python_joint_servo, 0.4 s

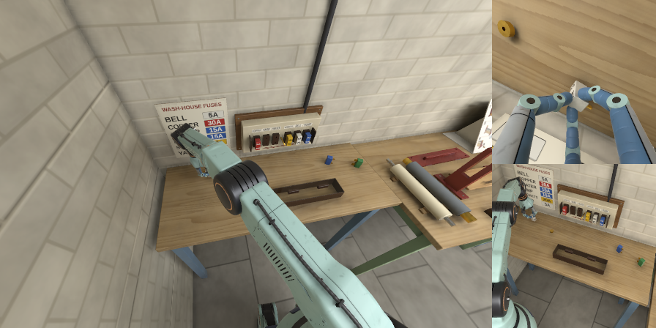R joints -35 69 33 -20 71 -49, 603 360 881, 17 -19 -97, 2 98 -19, 14, tips 0 -11 142, 16 6 145, -16 6 144. Torso joints 286. Base. Head -3 48. Camera 50 207 1535, 67 -3 -75, -4 -100 0
arm.servo_j([-0.612, 1.203, 0.577, -0.342, 1.245, -0.851])
arm.gripper.move(0.014)
arm.move_thumb(0.000, -0.011, 0.142)
arm.move_index(0.016, 0.006, 0.145)
arm.move_middle(-0.016, 0.006, 0.144)
torso.move(0.286)
base.move(0.000, 0.000, 0.000)
head.move(-0.044, 0.842)

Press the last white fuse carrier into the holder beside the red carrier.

arm.servo_j([-0.609, 1.220, 0.567, -0.340, 1.244, -0.826])
arm.gripper.move(0.016)
arm.move_thumb(0.000, 0.008, 0.131)
arm.move_index(-0.019, -0.010, 0.117)
arm.move_middle(0.018, -0.008, 0.118)
